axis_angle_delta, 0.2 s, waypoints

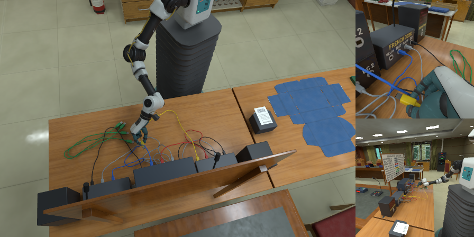R 412 -608 92, 53 -11 -84, -16 -99 2, 3, tips 14 34 124, 16 60 125, 7 45 62, -10 43 56, -22 42 51. Base. Camera 815 -773 1231, -32 32 -89, 57 81 8

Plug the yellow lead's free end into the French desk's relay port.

position: -0.3 1.3 0.0; rotation: 0.07 -0.12 -0.99 0.9; gripper: 0.0; thumb: 0.2 1.5 -0.5; index: 0.3 -1.4 -0.5; middle: 0.0 0.0 0.0; ring: 0.0 -0.1 0.0; little: 0.0 0.0 0.0
base: -0.5 -1.3 0.8
